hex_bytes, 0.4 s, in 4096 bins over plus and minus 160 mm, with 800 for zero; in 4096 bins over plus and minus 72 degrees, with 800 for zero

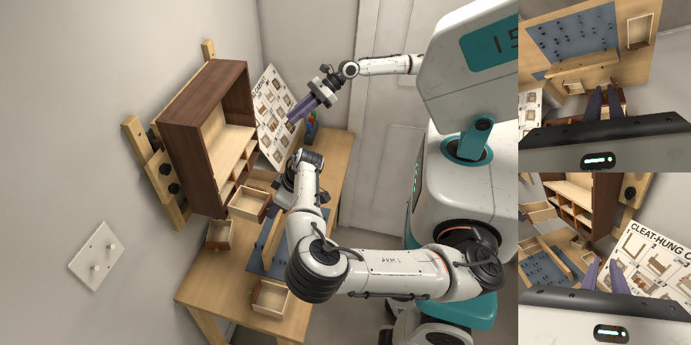R 39 731 1002, -81 53 -26, -31 0 95, 24. L -48 774 609, -39 90 19, -42 0 -91, 15. Base. Camera 1040, -8 70 71, 99 11 0

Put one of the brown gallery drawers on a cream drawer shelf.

800800800800800800D0079081484B7FF810801FF8800800800
